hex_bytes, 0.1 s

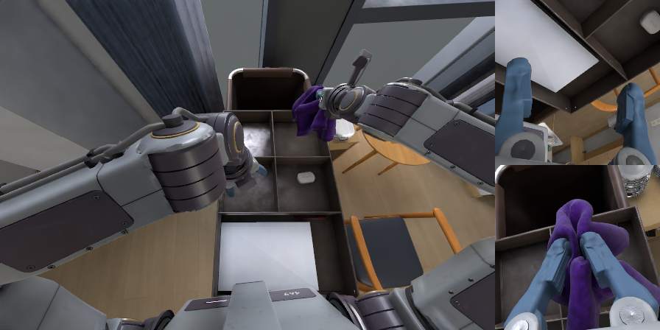R 217 364 356, 0 62 79, 100 1 0, 6. L -4 364 103, 22 97 -5, 83 -16 53, 72. Base. Camera 1651, 0 93 36, 100 0 0

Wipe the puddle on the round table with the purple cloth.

800800800800800800EDA800800800800800800000800800800
